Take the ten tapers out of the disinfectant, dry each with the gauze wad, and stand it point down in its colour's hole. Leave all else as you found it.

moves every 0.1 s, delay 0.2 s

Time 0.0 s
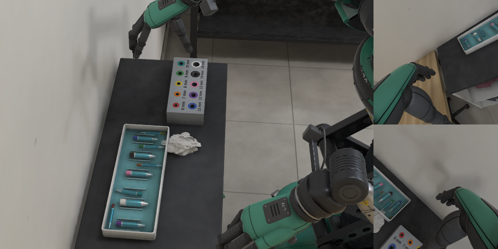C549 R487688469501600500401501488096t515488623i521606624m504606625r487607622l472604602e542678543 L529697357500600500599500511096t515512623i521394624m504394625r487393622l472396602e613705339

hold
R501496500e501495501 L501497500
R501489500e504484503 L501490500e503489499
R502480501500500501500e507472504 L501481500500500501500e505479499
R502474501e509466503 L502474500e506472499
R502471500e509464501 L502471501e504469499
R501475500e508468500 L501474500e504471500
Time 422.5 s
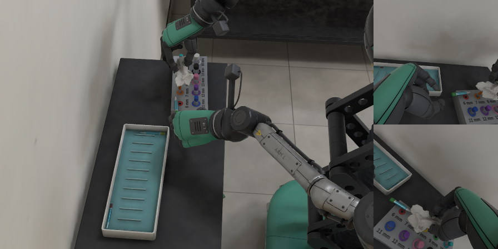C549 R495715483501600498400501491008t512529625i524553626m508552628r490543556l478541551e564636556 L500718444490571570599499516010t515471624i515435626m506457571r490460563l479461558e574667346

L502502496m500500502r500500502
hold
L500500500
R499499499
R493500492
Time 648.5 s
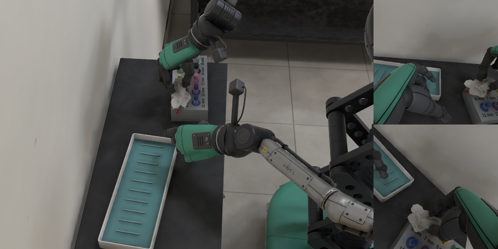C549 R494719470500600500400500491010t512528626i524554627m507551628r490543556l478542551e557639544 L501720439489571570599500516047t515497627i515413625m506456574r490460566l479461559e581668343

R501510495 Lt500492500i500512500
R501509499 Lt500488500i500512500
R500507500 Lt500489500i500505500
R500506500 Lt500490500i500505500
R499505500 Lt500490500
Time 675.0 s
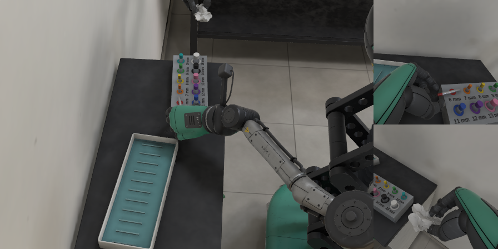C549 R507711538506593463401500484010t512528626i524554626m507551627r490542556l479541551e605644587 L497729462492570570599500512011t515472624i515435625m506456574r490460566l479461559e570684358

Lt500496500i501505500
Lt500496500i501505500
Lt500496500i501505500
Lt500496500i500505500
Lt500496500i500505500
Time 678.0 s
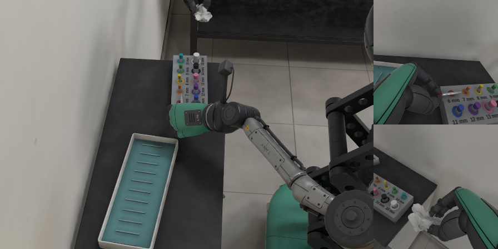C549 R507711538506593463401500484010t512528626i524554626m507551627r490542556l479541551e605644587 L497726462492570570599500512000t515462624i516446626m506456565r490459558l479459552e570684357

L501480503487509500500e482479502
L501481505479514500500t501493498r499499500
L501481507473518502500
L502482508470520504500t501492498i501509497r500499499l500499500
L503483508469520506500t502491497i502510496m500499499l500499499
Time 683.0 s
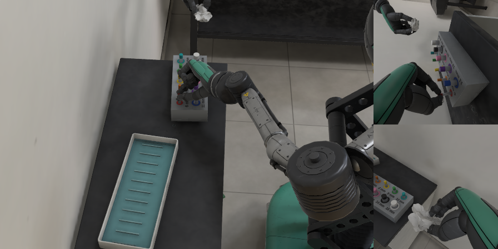C549 R507711538506593463401500484010t512528626i524554626m507551627r490542556l479541551e605644587 L497723471427567509498510401000t516463624i516446625m506456564r490458557l478458552e552664365

hold
hold
L500500500
hold
Lt500497499i500503499
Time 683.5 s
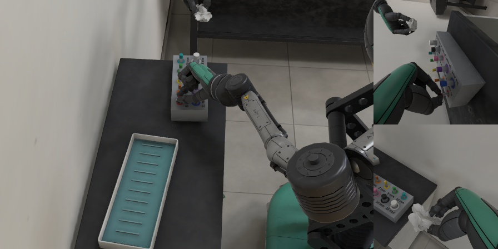C549 R507711538506593463401500484010t512528626i524554626m507551627r490542556l479541551e605644587 L497724471427567509498511401000t516463624i516446625m506456564r490458557l478458552e552665365

Lt500499500i500501500
Lt500501500i500499500
L500500500t500502500i500499500
Lt500502500i500498500
Lt501503500i500497500
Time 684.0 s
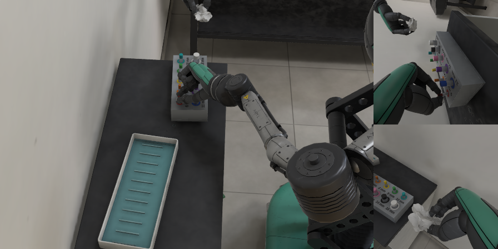C549 R507711538506593463401500484010t512528626i524554626m507551627r490542556l479541551e605644587 L497724471427567509498510401000t516464624i516445626m506456564r490458557l478458552e552665365

Lt500503500i499496500
Lt500502500i499495500m500500502r500500502l500502502
Li499496500m500503504r500503504l500501503
Lm500501507r500502506l500500504
L500497500l500500503
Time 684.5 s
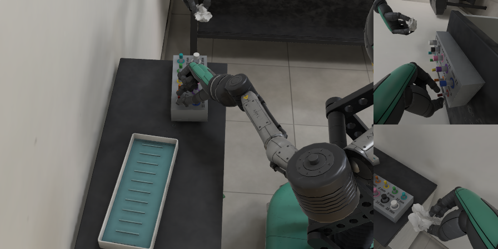C549 R507711538506593463401500484010t512528626i524554626m507551627r490542556l479541551e605644587 L497725471427567509498510401005t516468624i516440626m506456566r490458558l478460553e552665366

L500491500r500499503l500500503
L501485500m500500502r500500502
L503479500t499500500m500500502r500500502
L505476499m500500502l501501502e498482497
L506477499
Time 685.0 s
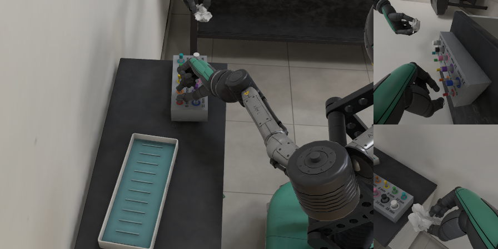C549 R507711538506593463401500484010t512528626i524554626m507551627r490542556l479541551e605644587 L497720471427567509498510401005t516468624i515438626m507457572r490460565l478460558e552664365

L505482500
L503490500
hold
hold
hold
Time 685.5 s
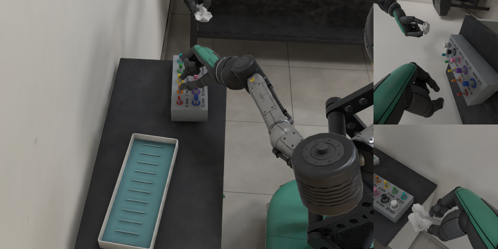C549 R507711538506593463401500484010t512528626i524554626m507551627r490542556l479541551e605644587 L499712471426567508498510401005t515468624i515438626m507457574r490460566l479461560e552657363

L500497492500497498500t500505500i500495500
L499493482500493495500t500511500i500489500
L498488469500488492500t500515500i500485500
R500499499 L498485460500485489500t500517500i499483500
R500498492 L498483453500483487500t500513500i499487500
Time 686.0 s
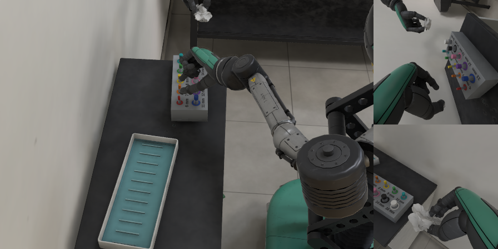C549 R507711538506593463401500484010t512528626i524554626m507551627r490542556l479541551e605644587 L499710466429571504505510401016t515475624i515431626m507457574r490460566l479461560e553656361

R500497483501500500500 L498483451501482487500i500493500
R500496470502501500500 L497483451502481487500e524483478
R499494458503501500500 L497484450503481487500
R499493451503501501500 L497486450504481487500
R498492448503501501500e473486489 L496490448504481487500
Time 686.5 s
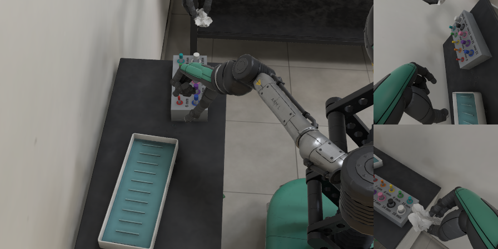C549 R507710529506594465401500485010t512528626i524554626m507551627r490542556l479541551e603643586 L498702441448584486537508407039t515490624i515416626m507457574r490460566l479461560e564648350

R499492447503502501500e469486484 L496494448505481488500
R499492446503503500500e467488482 L496499447506481488500
R500495447502507500500e466492479 L497503447507481489500
R500497447502512500500 L497503446508480489500
R501499447502519500500 L497504446509480490500
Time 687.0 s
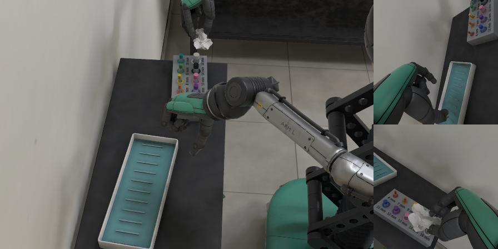C549 R506707503504596471401500489010t512528626i524554626m507551627r490542556l479541551e588637579 L497700414474595482567504426039t515491624i515416626m507457574r490460566l479461560e579646340

R501501447501525500500t504518495m499490495 L497503446510481491500
R501503446501528500500t504520495i498491497r499501500 L497504447510481492500
R500503446501529500500t504521494i498490496m499489494e455500439 L497503449510482492500
R500503447501529499500t504523493m498488494l500500499 L498503460508486494500
R501503448501529499500t504524493i497489496 L499502472505490496500
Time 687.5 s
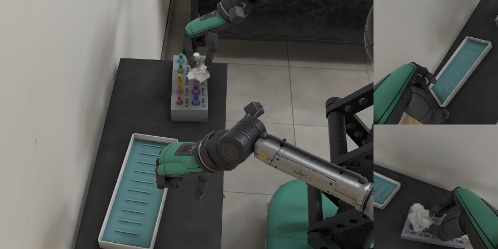C549 R506707476493597475404500527009t513529626i524554626m507551627r490543556l479541552e567636561 L497702387495600493589501454039t515491624i515416626m507457574r490460566l479461560e592647336

R502506450501529499500t504525492m496487493r500500499 L500501486502495499500
R502509455501528500500
R502516468500527500500 L500499500500500500500
R503522480500526500500m496487493e497534457
R502527492499524501500e501545472
